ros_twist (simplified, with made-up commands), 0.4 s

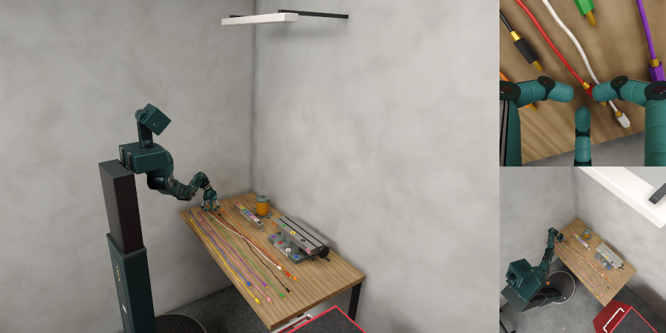R 531 280 866, 5 0 -100, -40 92 -2, 24, tips 0 -20 136, 18 10 137, -17 10 137. Base. Camera -466 -1320 1940, 59 71 -37, 77 -63 2

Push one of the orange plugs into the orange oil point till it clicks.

twist: {linear: {x: -0.036, y: -0.048, z: 0.131}, angular: {x: 0.09, y: -0.16, z: 0.04}}
gripper: {position: 0.024}
thumb: {thumb_x: 0.000, thumb_y: 0.000, thumb_z: 0.000}
index: {index_x: 0.000, index_y: 0.000, index_z: 0.000}
middle: {middle_x: 0.000, middle_y: 0.000, middle_z: 0.000}
cmd_vel: {linear: {x: 0.000, y: 0.000}, angular: {z: 0.000}}
